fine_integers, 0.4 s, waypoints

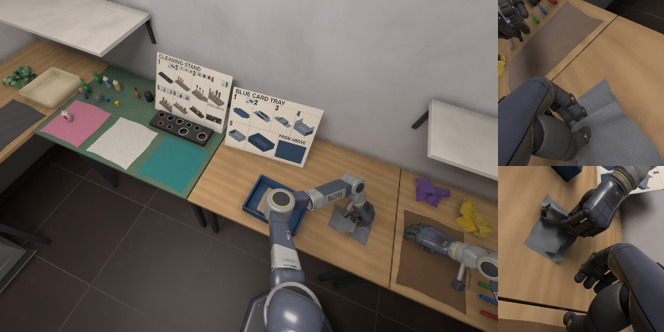R 485 -210 143, 24 -9 -97, 36 93 0, 39, tips 14 20 124, 21 74 125, 4 74 125, -13 74 122, -28 76 109. L 521 -19 53, -1 1 -100, 18 98 0, 0, tips 15 -44 122, 21 -58 125, 5 -56 124, -13 -53 122, -28 -55 109. Base. Camera 61 334 1004, 48 15 -86, 37 -93 5
48543,-21009,14258,5301,28321,-713,3936,1445,1968,12420,2108,7394,12518,389,7414,12530,-1294,7448,12153,-2801,7619,10924,52140,-1937,5260,-2889,-31196,-71,0,1534,-4445,12167,2094,-5769,12503,451,-5592,12381,-1276,-5324,12178,-2808,-5549,10930,0,0,0

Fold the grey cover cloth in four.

48541,-21000,14276,5298,28320,-715,3962,1456,1942,12422,2103,7325,12513,394,7346,12524,-1291,7459,12152,-2794,7639,10923,52131,-1797,9696,-2897,-31169,-62,0,1731,-5591,11668,1998,-4713,12143,448,-5295,12280,-1276,-5270,12177,-2708,-5450,10930,-4,17,1
